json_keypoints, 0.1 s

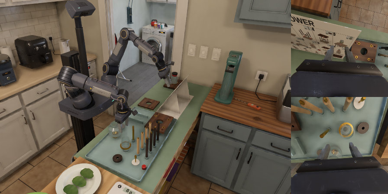R 513 -259 1015, 0 1 -100, 5 -100 -1, 63. L 595 235 1121, 46 7 -89, 14 -99 0, 36. Base. Camera 1094 -1046 1817, -41 75 -51, 87 49 2
{"right": {"points": [512.9, -259.8, 1134.6, 510.8, -217.5, 1014.8, 514.8, -300.8, 1014.4]}, "left": {"points": [540.6, 226.3, 1227.4, 599.5, 207.0, 1120.9, 591.4, 262.3, 1121.1]}, "base": [0.0, 0.0, 0.000]}

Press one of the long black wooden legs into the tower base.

{"right": {"points": [512.8, -259.7, 1134.6, 510.7, -217.6, 1014.8, 514.8, -300.9, 1014.4]}, "left": {"points": [555.2, 173.9, 1223.1, 612.6, 148.0, 1117.2, 610.9, 203.8, 1117.4]}, "base": [0.0, -0.1, 0.000]}
